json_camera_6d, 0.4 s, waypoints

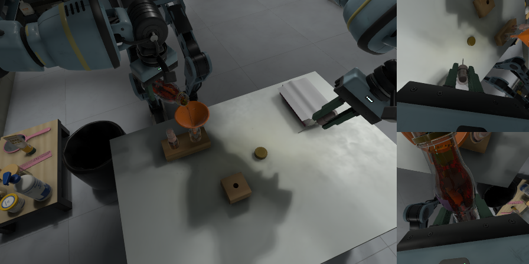R -112 -121 609, -4 47 88, -71 61 -36, 51. L 304 -30 513, -43 46 77, -76 -65 -4, 23. Base. Camera 565, -8 -57 -82
{"right": {"position": [-0.112, -0.121, 0.609], "rotation": [0.706, 0.639, -0.305, -0.707, 0.609, -0.360], "gripper": 0.051}, "left": {"position": [0.304, -0.030, 0.513], "rotation": [-0.482, 0.607, -0.631, -0.762, -0.646, -0.039], "gripper": 0.023}, "base": [0.000, 0.000, 0.000]}

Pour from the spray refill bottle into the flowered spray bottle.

{"right": {"position": [-0.113, -0.122, 0.609], "rotation": [0.705, 0.644, -0.297, -0.707, 0.605, -0.366], "gripper": 0.048}, "left": {"position": [0.304, -0.030, 0.513], "rotation": [-0.482, 0.607, -0.631, -0.762, -0.646, -0.039], "gripper": 0.013}, "base": [0.000, 0.000, 0.000]}
